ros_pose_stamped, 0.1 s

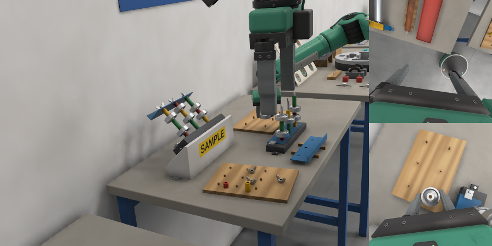R 689 -436 72, 19 -43 -88, -92 -40 0, 48. L 393 579 453, 0 0 -100, 0 -100 0, 110. Base. Camera 264 1134 611, 43 -84 -32, -90 -43 -10
right_pose: {position: {x: 0.6894, y: -0.4357, z: 0.0721}, orientation: {x: 0.812, y: -0.532, z: 0.203, w: 0.131}}
right_gripper: {position: 0.0480}
left_pose: {position: {x: 0.3927, y: 0.5793, z: 0.4529}, orientation: {x: 1.000, y: 0.000, z: -0.001, w: 0.001}}
left_gripper: {position: 0.1100}
base: {forward: 0.0000, left: 0.0000, turn_left: 0.000}

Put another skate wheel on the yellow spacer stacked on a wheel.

right_pose: {position: {x: 0.6831, y: -0.4324, z: 0.1147}, orientation: {x: 0.849, y: -0.471, z: 0.211, w: 0.117}}
right_gripper: {position: 0.0381}
left_pose: {position: {x: 0.3923, y: 0.5794, z: 0.4529}, orientation: {x: 1.000, y: 0.000, z: 0.000, w: 0.000}}
base: {forward: 0.0001, left: 0.0000, turn_left: 0.000}
